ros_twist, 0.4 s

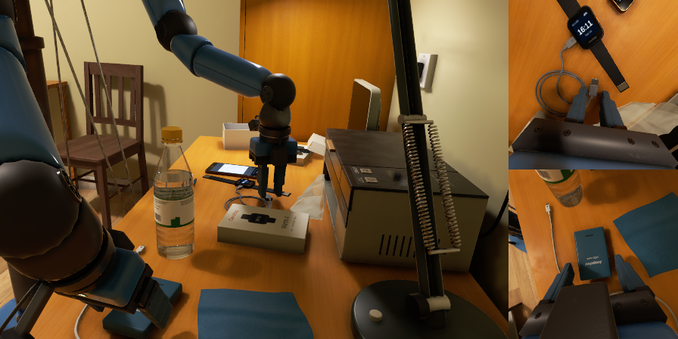R 491 -370 30, -3 53 -85, 100 5 -1, 77. L 543 67 26, -2 3 -100, 80 60 0, 27. Base. Camera 745 -676 351, -29 90 -34, 95 32 4

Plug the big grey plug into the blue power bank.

right_twist: {linear: {x: 0.000, y: 0.010, z: -0.019}, angular: {x: 0.00, y: 0.00, z: 0.00}}
right_gripper: {position: 0.077}
left_twist: {linear: {x: -0.001, y: -0.001, z: -0.022}, angular: {x: 0.01, y: -0.01, z: 0.00}}
left_gripper: {position: 0.027}
cmd_vel: {linear: {x: 0.000, y: 0.000}, angular: {z: 0.000}}
